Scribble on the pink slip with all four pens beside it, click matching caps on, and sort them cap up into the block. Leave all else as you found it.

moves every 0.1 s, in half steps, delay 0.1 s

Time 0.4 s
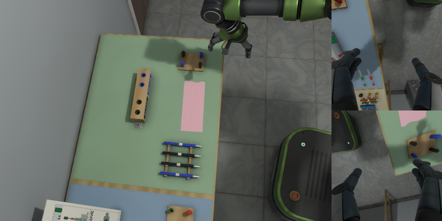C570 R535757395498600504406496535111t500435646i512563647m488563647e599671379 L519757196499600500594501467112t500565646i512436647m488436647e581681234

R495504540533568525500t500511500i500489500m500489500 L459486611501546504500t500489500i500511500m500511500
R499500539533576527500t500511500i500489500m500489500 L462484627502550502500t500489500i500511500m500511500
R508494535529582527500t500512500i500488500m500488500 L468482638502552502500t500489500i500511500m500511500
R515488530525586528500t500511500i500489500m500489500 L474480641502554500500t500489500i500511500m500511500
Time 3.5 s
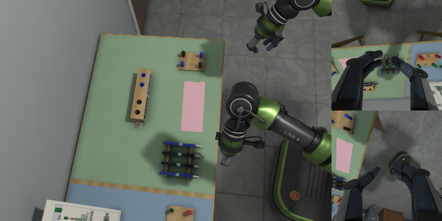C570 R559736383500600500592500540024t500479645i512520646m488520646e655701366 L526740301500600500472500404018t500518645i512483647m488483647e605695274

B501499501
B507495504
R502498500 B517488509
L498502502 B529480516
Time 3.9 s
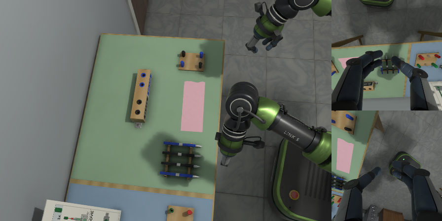C570 R556735384499600500591500541024t500479645i512520646m488520646e652701369 L524740301499600500473500404018t500518645i512483647m488483647e603695276

B539474521
B546469525
B549467527
B550466527
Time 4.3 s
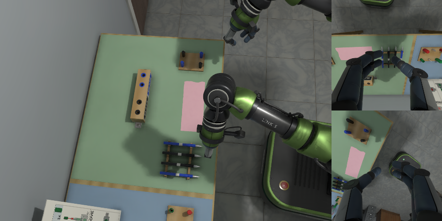C570 R535736395500600500588500547024t500479645i512520646m488520646e633701385 L509741309500600500480500402018t500518645i512483647m488483647e590695289

B547468526
B541472523
B533478518
L506496494 B523485512
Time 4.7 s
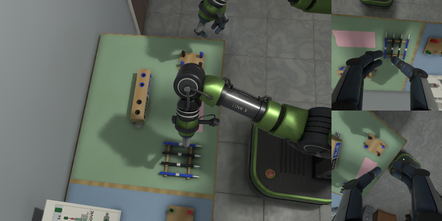C570 R514736402500600500585500553024t500479645i512520646m488520646e613701399 L495741315500600500487500401018t500518645i512483647m488483647e578695300

B511493506
hold
hold
hold
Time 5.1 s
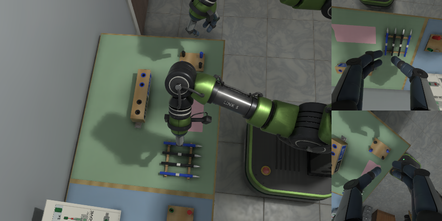C570 R512735402500600500584500554024t500479645i512520646m488520646e611701401 L493740315500600500488500401018t500518645i512483647m488483647e576695302

hold
hold
hold
hold
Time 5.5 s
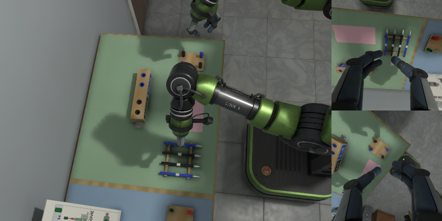C570 R511736403500600500584500554024t500479645i512520646m488520646e610701401 L493741315500600500488500401018t500518645i512483647m488483647e575695302

hold
hold
hold
hold
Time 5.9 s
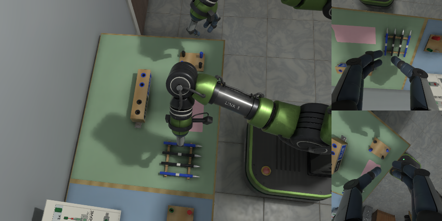C570 R512736402500600500584500554024t500479645i512520646m488520646e610701401 L493740315500600500488500401018t500518645i512483647m488483647e576695302

hold
hold
R502504500 L502504500
R504514498e498516500 L504514500e498516500
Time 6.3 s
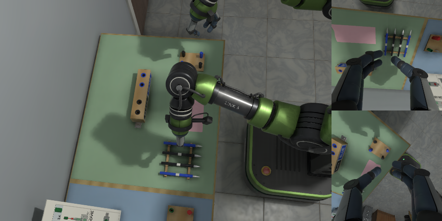C570 R511736403500600500584500554024t500479645i512520646m488520646e610701401 L493741315500600500488500401018t500518645i512483647m488483647e575695302

R504530498e498534500 L504530498e498532500
R504548498e498548500 L504548498e498548500
R502562500e500554500 L502562498e498552500
R500564500e500554500 L500564500e498554500
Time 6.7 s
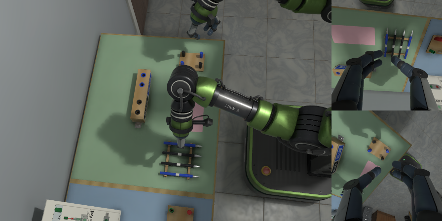C570 R512743402500600500584500554024t500479645i512520646m488520646e610707401 L493747315500600500488500401018t500518645i512483647m488483647e576701302

R500560500e498554500 L502560500e498554500
R502554500e498554500 L502554500e498554500
R502552500e498554500 L502552500e498554500
R502552500e498554500 L502552500e498554500
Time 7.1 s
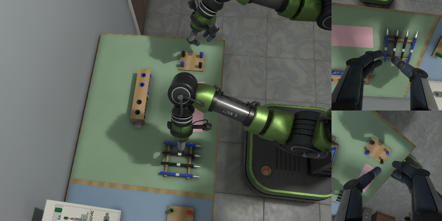C570 R512752402500600500584500554024t500479645i512520646m488520646e610714401 L493756315500600500488500401018t500518645i512483647m488483647e576708302

R502554500e498554500 L502554500e498554500
R502552500e498554500 L502552500e498554500
R502552500e498554500 L502552500e498554500
R502548498e496554500 L502548500e498554500
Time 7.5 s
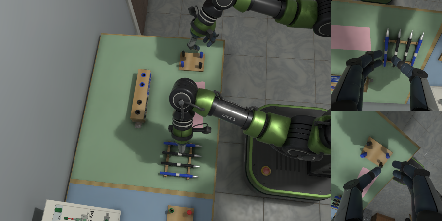C570 R512762403500600500584500554024t500479645i512520646m488520646e610725401 L493766315500600500488500401018t500518645i512483647m488483647e576719302

R502540498e494554500 L502540498e496554502
R502526498e494540500 L502526498e496538502
R502512500
hold
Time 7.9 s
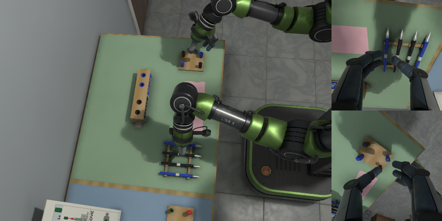C570 R512767402500600500584500554024t500479645i512520646m488520646e610732401 L493772315500600500488500401018t500518645i512483647m488483647e576726302

R502500500 L502500500
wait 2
L502514502
L502528502
L504538502
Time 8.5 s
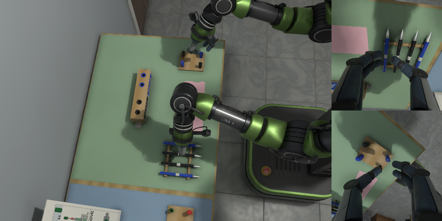C570 R512767402500600500584500554024t500479645i512520646m488520646e610732401 L493773315500600500488500401018t500518645i512483647m488483647e576726302

L504540502
L504538502
L502534500
L502528500
